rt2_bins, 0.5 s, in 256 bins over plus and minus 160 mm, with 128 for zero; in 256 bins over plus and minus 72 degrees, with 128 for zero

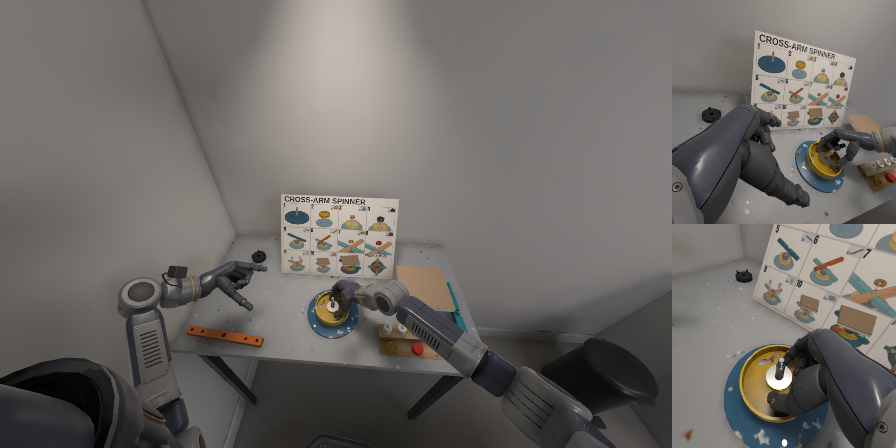R 486 82 41, -22 45 -86, 91 42 -1, 27, tips 15 18 125, 15 76 125, 6 43 74, -10 41 65, -21 39 59. L 425 282 191, 8 -81 -59, -100 -10 0, 71, tips 15 12 123, 16 -105 124, 6 -44 76, -10 -40 72, -21 -37 69. Base. Camera 117 15 710, 75 12 -65, 16 -99 0

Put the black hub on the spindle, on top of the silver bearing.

0 128 127 134 128 128 128 183 128 128 128 128 128 128 128 128 128 128 127 128 128 128 128 132 131 125 129 128 129 105 128 117 129 127 134 129 128 128 128 128 128 128 128 128 126 128 128 128
